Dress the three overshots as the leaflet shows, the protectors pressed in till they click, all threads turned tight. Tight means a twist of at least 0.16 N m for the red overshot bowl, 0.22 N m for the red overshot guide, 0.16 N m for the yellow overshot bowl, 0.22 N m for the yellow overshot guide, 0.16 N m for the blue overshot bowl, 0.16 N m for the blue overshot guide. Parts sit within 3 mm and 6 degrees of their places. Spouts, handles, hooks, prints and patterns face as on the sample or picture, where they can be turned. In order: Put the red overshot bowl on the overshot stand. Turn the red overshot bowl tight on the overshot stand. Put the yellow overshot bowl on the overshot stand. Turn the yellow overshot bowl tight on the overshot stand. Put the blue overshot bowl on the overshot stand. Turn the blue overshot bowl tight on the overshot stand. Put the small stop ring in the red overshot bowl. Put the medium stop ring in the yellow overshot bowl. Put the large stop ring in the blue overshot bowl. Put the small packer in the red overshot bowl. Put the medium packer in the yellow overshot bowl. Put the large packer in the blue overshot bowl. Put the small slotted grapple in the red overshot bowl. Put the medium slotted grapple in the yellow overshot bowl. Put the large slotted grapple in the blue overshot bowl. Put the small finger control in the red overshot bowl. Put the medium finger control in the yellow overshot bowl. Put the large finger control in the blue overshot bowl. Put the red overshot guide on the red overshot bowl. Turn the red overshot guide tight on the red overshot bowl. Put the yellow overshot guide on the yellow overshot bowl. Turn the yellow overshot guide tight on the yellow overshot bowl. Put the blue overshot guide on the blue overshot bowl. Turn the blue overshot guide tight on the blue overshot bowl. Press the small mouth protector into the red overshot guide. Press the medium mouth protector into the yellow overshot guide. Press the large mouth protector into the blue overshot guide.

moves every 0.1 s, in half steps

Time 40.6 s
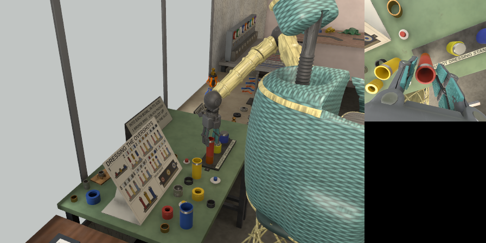C528 R536728619500600500583500555047e625607670

R498498498500400500500
R500500500500398500500e491490496
R500500500502398498500e489488498
R500500498502398498500
R498498498500398500500e493488497
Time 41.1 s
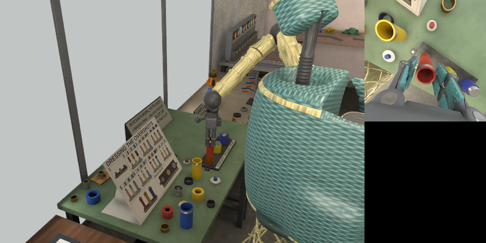C528 R536728619500600500504500600047e622603670

R500498498500398500500
R502500500500400500500e493488495
R500500500500400500500e495490497
R500500500500400498500e493490497
R500498498502398498500
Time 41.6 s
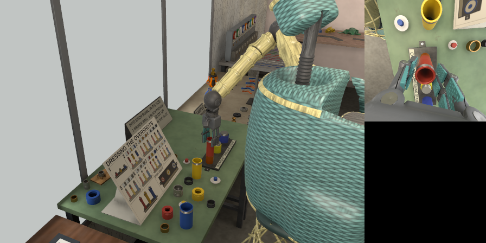C528 R536728619500600500422500562047e621600669

R498498498502398500500e489486496
R498498498500400500500
R502500498500398498500e493490497
R500500500500398500500
R498500498500400500500e493490497
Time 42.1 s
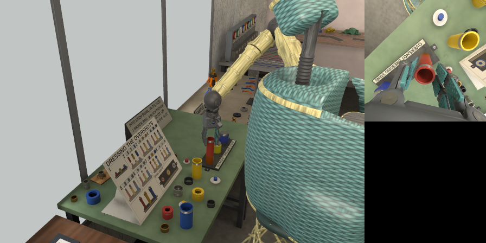C528 R536728619499600500404499473047e618597667

R498498498500400500500
R502500498502398498500e489488496
R500500500502398500500
R500500500500398500500e493490495
R500498498500398498500e493490497
